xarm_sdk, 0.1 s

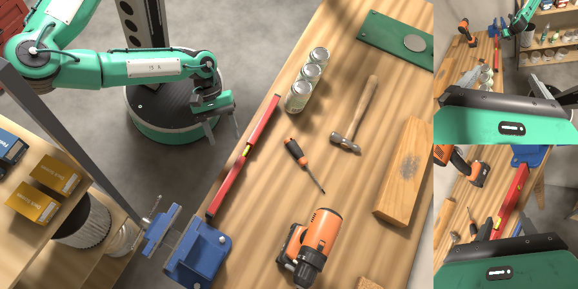R 521 -468 118, 62 -40 -67, -75 -55 -36, 60. L 495 9 366, 0 -85 -53, -95 16 -25, 110. Camera 655 -833 937, -16 37 -91, 87 49 5
right.set_servo_cartesian([521.1, -468.1, 117.5, -151.6, -40.2, -72.8])
right.set_gripper_position(465)
left.set_servo_cartesian([494.7, 9.1, 366.3, -154.4, -54.1, -120.8])
left.set_gripper_position(850)

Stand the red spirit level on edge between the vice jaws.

right.set_servo_cartesian([547.8, -420.5, 115.9, -158.3, -32.9, -78.9])
left.set_servo_cartesian([494.7, 9.4, 366.4, -154.3, -54.1, -120.9])
